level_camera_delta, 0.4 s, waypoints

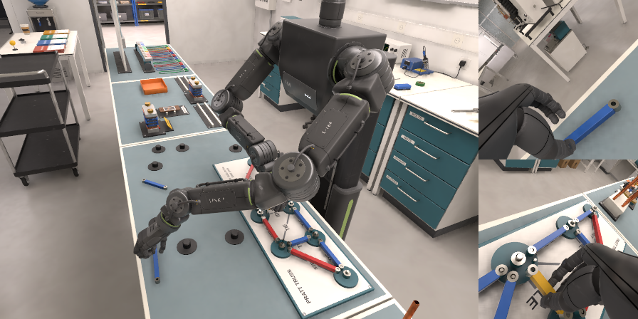R 147 692 762, -5 98 19, 58 18 -80, 7, tips 14 22 107, 18 44 105, 2 39 101, -9 34 56, -18 33 50. L -224 695 565, 0 100 0, 96 0 28, 30, tips 13 -18 104, 20 -61 106, 6 -61 105, -8 -34 56, -18 -33 50. Base. Camera 737, 2 55 83, 100 -3 0

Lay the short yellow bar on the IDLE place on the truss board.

R500506499500498499493t499510498i500497499m502494496l500500500 L500500500500500500501t500500500i500500500m500500500r500500500l500500500 B500500500
